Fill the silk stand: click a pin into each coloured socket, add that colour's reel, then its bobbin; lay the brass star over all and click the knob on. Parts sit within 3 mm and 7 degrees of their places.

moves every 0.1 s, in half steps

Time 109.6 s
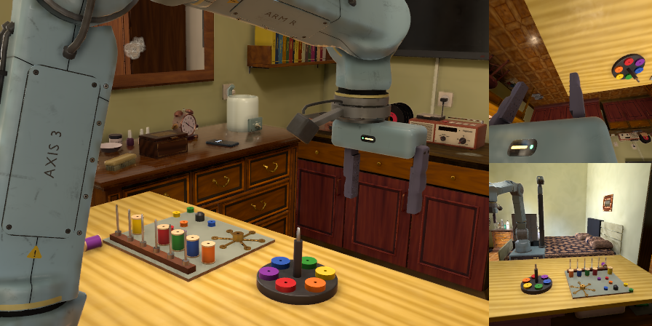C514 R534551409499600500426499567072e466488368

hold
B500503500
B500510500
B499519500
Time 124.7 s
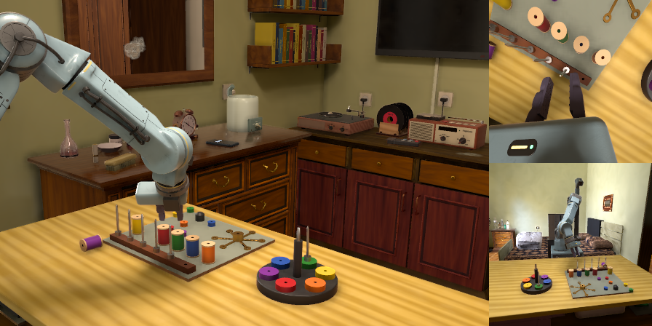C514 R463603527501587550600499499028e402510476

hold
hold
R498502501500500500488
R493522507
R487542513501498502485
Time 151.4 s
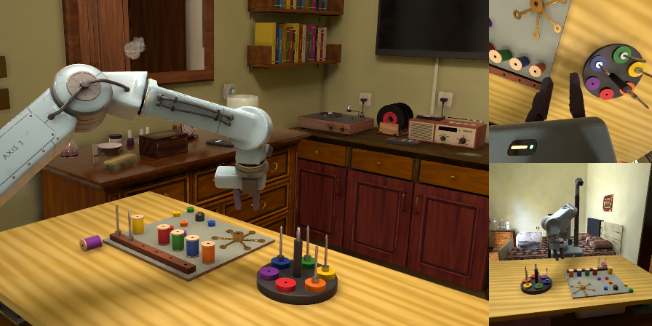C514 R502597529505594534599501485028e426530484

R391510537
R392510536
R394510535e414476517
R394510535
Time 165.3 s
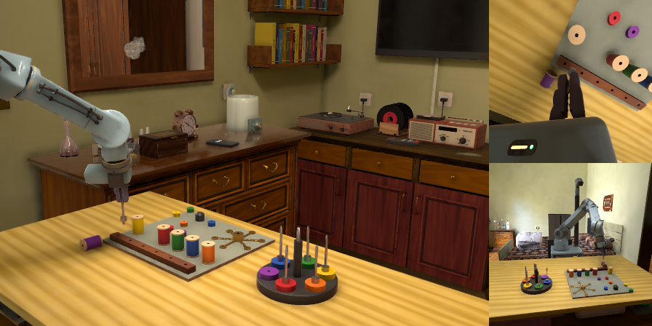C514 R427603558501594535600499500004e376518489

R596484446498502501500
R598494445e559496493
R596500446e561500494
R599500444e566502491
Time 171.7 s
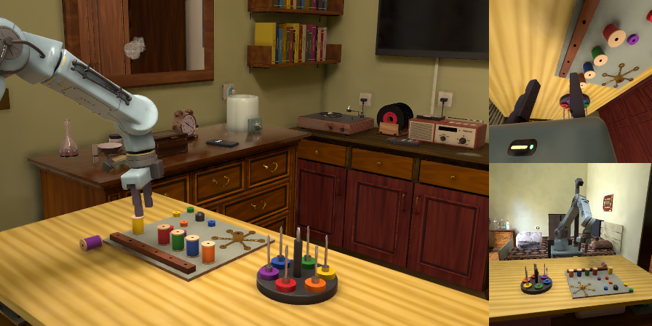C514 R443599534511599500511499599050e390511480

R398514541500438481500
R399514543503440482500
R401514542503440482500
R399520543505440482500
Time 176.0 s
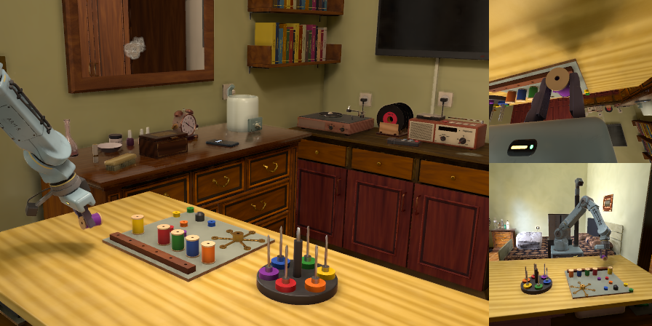C514 R404613551527593525433500574029e370512482

R559420474488532515500
R571442466486546523500
R573464462487554527500
R572478464486556530500
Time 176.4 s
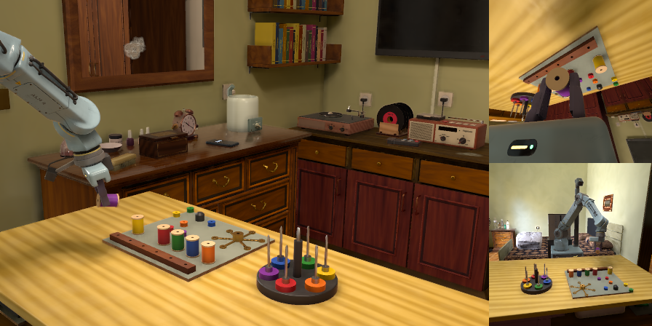C514 R418599544517598509459499591029e380507477

R568488466490556533500
R569492467494556532500
R568492469497556533500
R566492470500556533500
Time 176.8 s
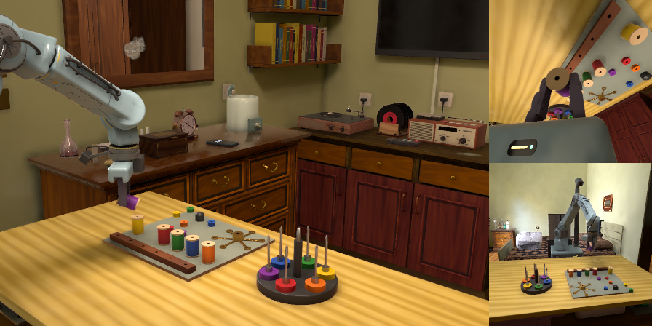C514 R433596537495600500501500600029e393510478

R569492470504558533500
R570490472509558532500
R569490475513556532500
R569490475517556530500e555506482
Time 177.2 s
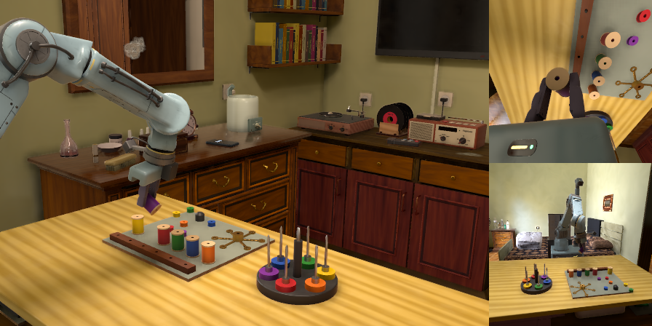C514 R448594532473595513543500590029e408512475

R569488475517556527500
R572488475521556525500
R575490476524556523500
R575488476526558522500
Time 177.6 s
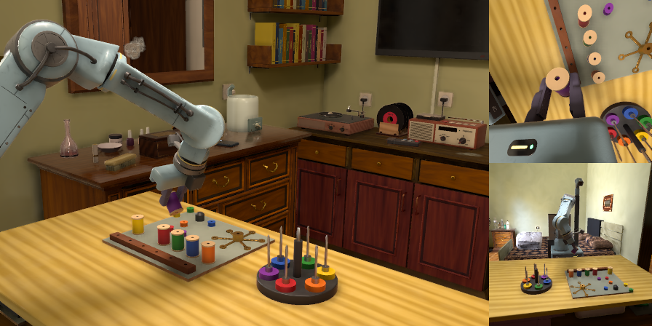C514 R464592527466585540576500565029e418512470

R578486476528558518500
R578486476530556514500
R578486476533556510500
R581488474533558507500
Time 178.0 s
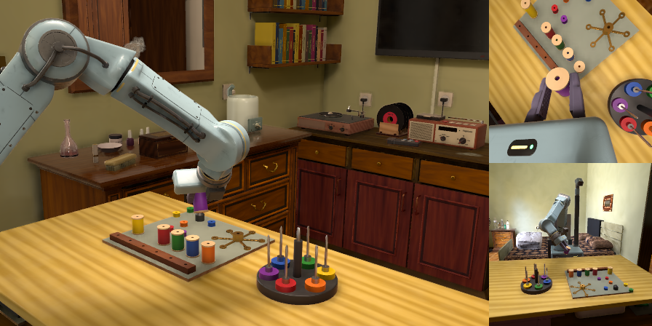C514 R481589522481569570597501526029e425512463

R581490474531558504500
R581492474532558501500e513502491
R583500473533556496500e513508499
R580510473531554492500e518516505
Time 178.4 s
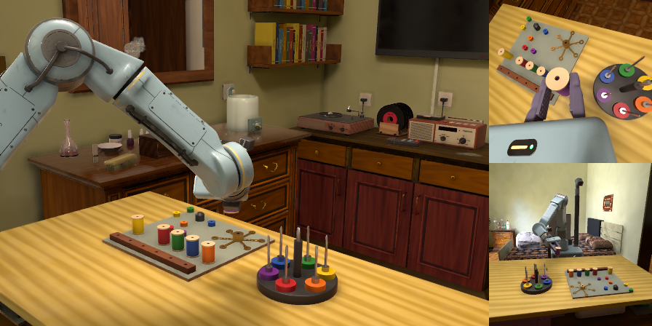C514 R499587516514550586599501483029e429512461

R565526475522542493500
R545536481516526495500
R522532493507512496500
R506516498502504499500
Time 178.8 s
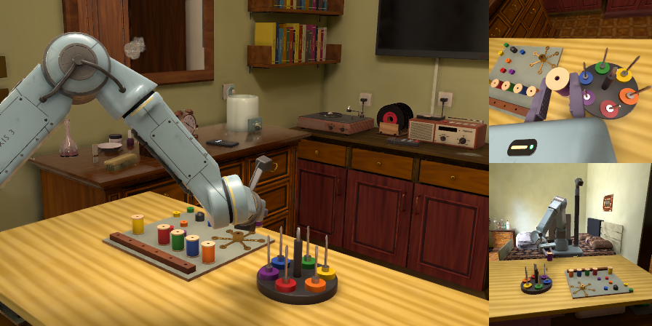C514 R510593512535538586592501462029e434517463

R498504501
hold
hold
hold
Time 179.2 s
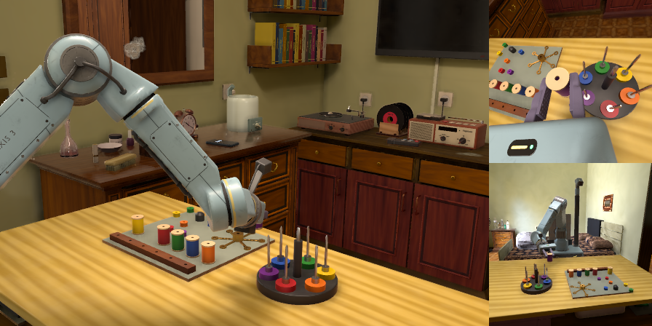C514 R509594512535538586592501462029e434518463

R513502494
R526506485501500502500
R533508481
R530506483503500501500
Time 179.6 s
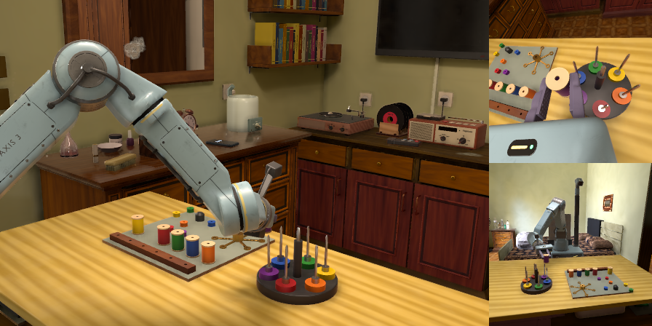C514 R515595509535538586592502462029e437520462

R517514489
R505524497
R503544501
R503562501
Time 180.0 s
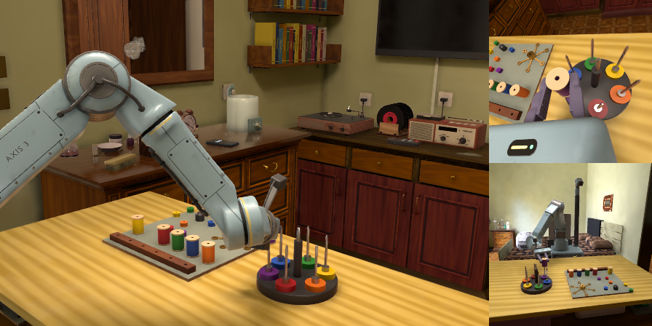C514 R517602508535537586592503462029e441524462

R503572501
R500566500
R500546500
R500524500
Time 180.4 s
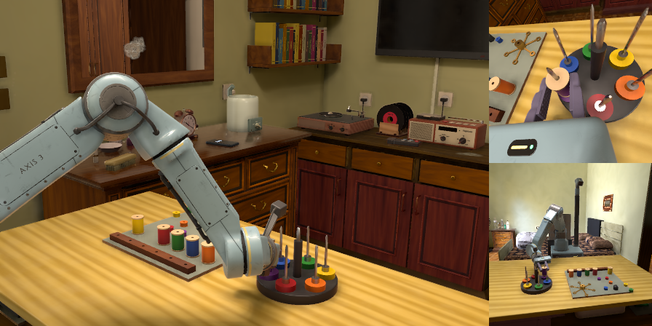C514 R517614508535537586592503461029e447533465

hold
hold
R500500500500500500500
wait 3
R500500500500500500512
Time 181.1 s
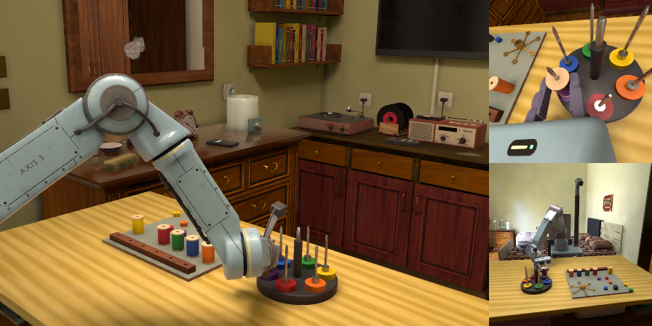C514 R517614508535537586592502461029e447533465

hold
hold
hold
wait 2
R503492501
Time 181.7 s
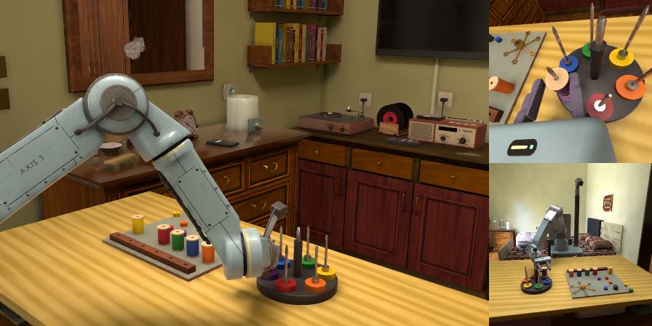C514 R517614508535537586592502461041e447533465

R504482500498500501500
R501456502
R493436507498498501506
R468436525489494502500
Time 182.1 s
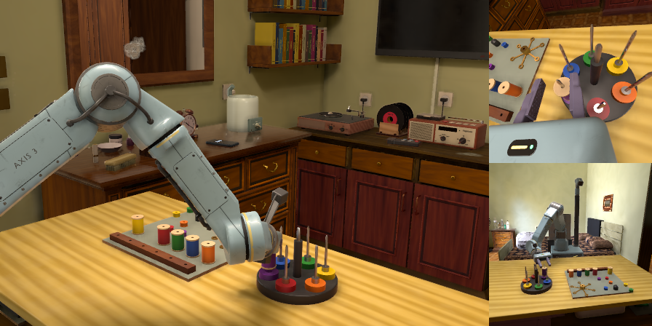C514 R517605509534538586592503462043e444527463

R443454544481490503500
R423484561474484505500
R418512565470482505500
R416528566467482504500
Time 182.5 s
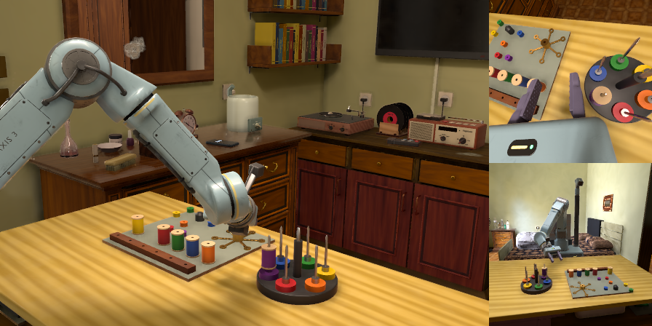C514 R502601520524554581596499472047e431519468

R413530565467482504500
R412532566467482507500
R413532565468482506500e444508550
R412532563468482506500
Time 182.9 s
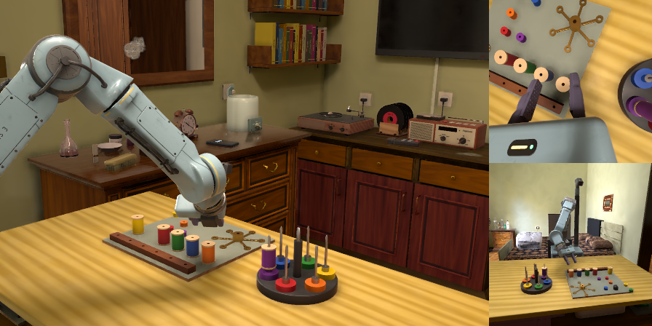C514 R485607532512571569599498484047e419519477

R416532561468482506500
R429526553473486503500
R448520541481490503500
R466510524488492503500
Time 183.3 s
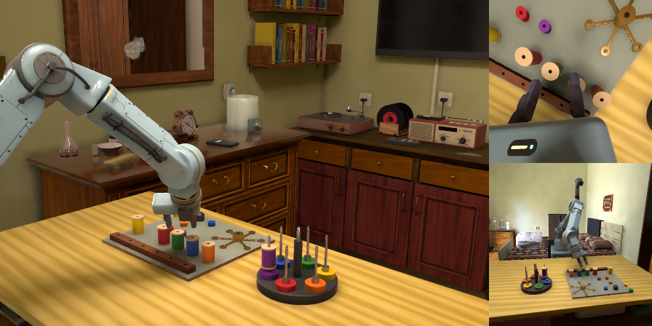C514 R467614545502585552600499498047e409523487

R485506510494496502500
hold
hold
hold
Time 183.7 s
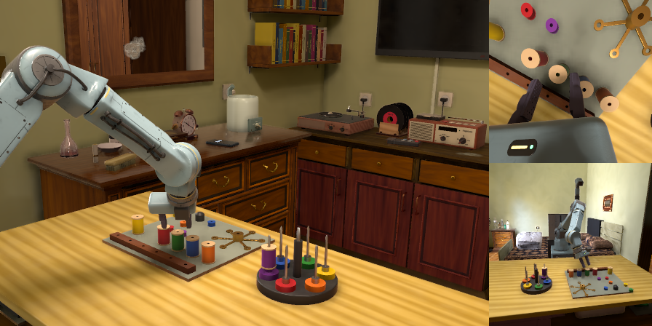C514 R465615547500587550600500499047e408524488

R497520509500500500493
R492538517
R491532513
R495510503
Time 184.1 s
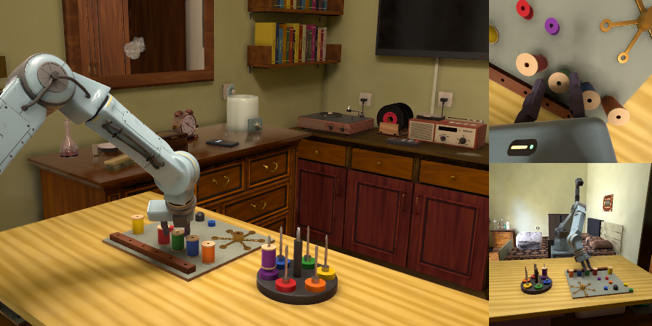C514 R464620549501587550600500499040e408527490

R496502500
R498502501
hold
R500500500500500500487
R500500500
hold
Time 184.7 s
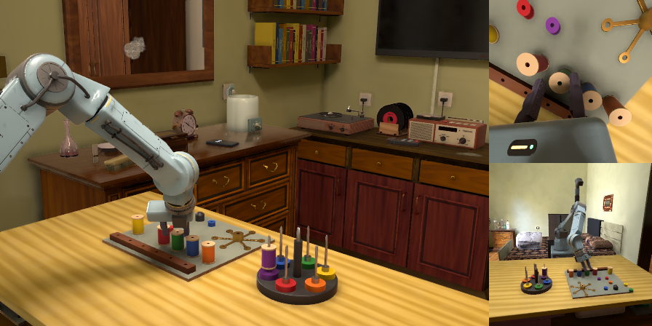C514 R463620549501587550600500499040e408527490

hold
hold
hold
hold
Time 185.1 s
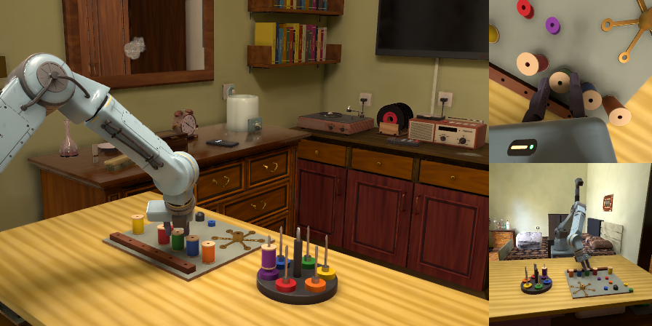C514 R463620549501587550600500499031e408527490

R500500500500500500493
hold
hold
R500486500
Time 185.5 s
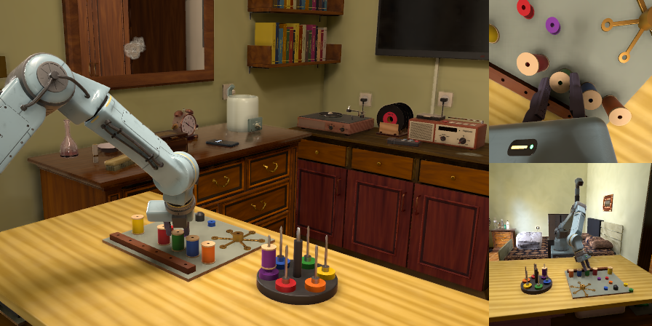C514 R463620549501587550600500499031e408527490

R500470500
R502448499
R508430497500502500500
R530420488501504502500
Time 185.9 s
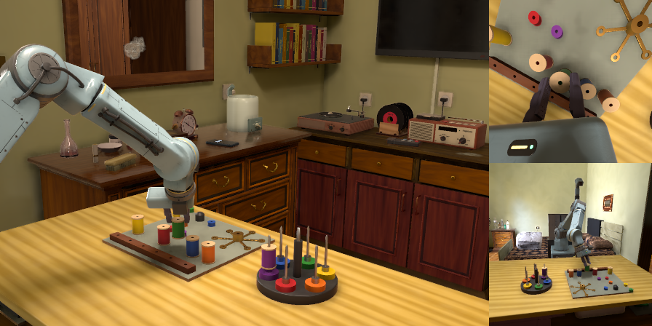C514 R464610549501587550600500499031e405522487

R557422478500506500500
R581444467500508500500
R594462461500510500500
R599476458500510500500
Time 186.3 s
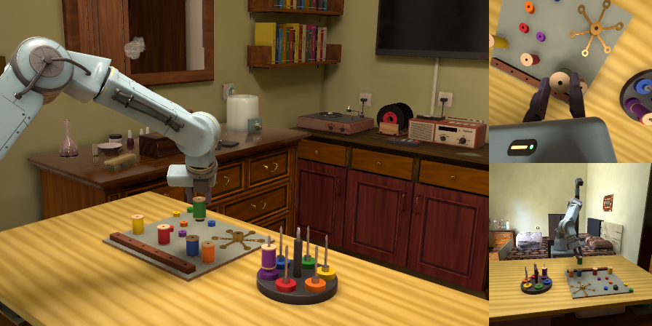C514 R480597542503587550600500493031e412520483

R603480457500512500500
R603484457500512500500
R603486457500512500500
R602484459500512500500
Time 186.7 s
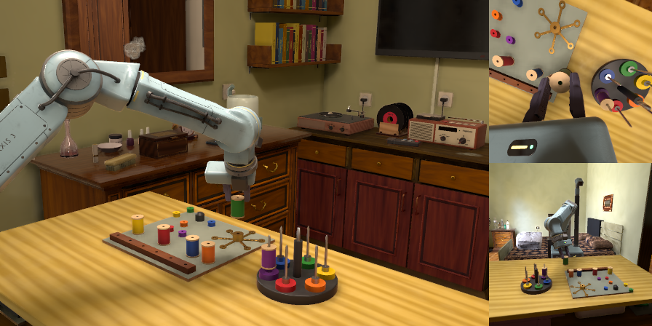C514 R503593533507587549599500484031e426526480

R602484459500512500500
R603486457500512500500
R600490460502512499500
R583496466502510499500
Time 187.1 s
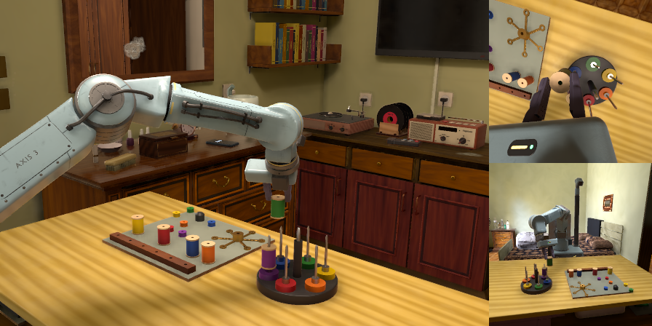C514 R525590524512587548597501475031e442536474

R564504473499508498500
R536506486
R514506496502502499500
hold
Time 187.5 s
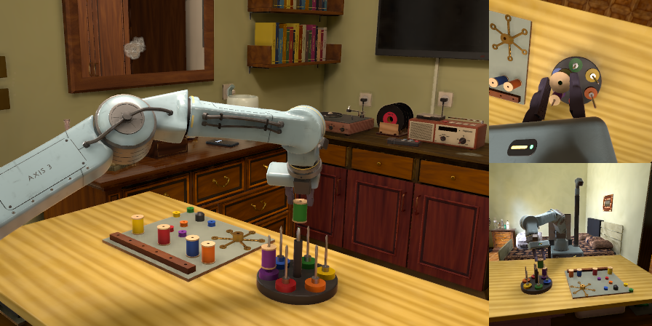C514 R534591520514587548596500472031e450543471

hold
hold
R518508505497500499500
R533516507
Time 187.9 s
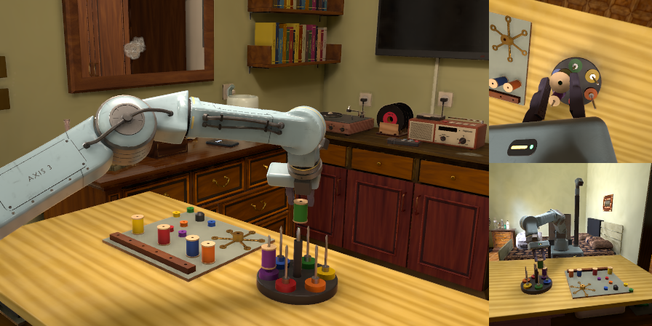C514 R535591521515587547596500471031e451545471

R526524507499500498500
R508526502
R498540501
R501562502
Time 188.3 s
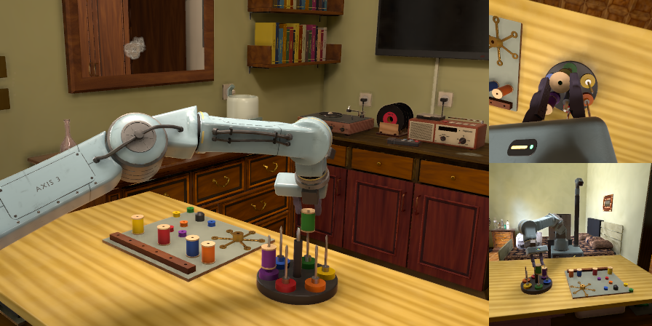C514 R539598521515587547596499471031e454551470

R501572502e499526517
R500566500
R500546500
R500522500
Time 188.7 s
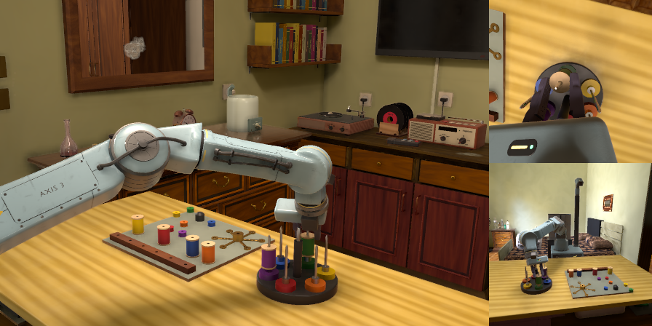C514 R539610522515587547596499471031e454556473

hold
hold
R500500500500500500500
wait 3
R500500500500500500510
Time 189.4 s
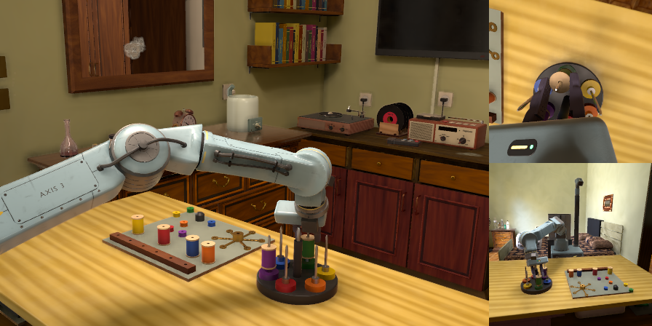C514 R539611522516587547596498471031e454556473

hold
hold
hold
hold
hold
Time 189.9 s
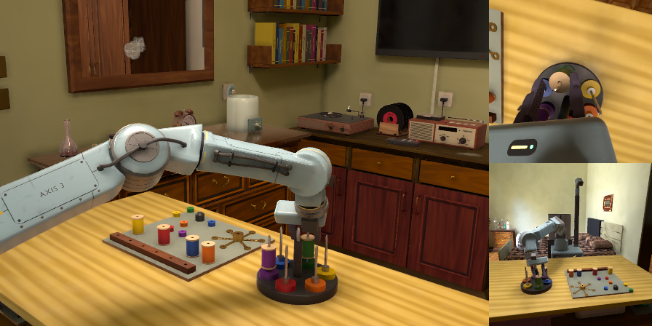C514 R539611522516587547596498471041e454556473

R502494499
R502482499
R495460503
R481442507498500501506
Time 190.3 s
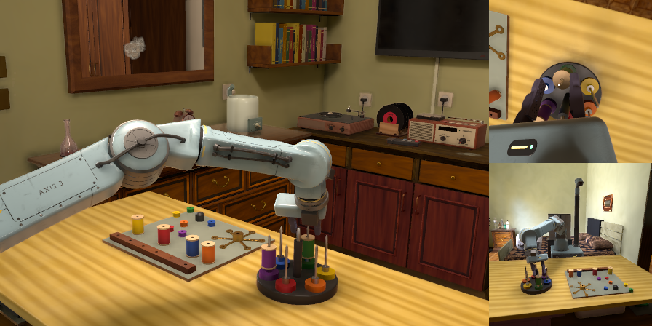C514 R539606522516587547596498471041e454554473

R449446521
R421464532497500502500
R403488538495500503500
R402508537494500502500
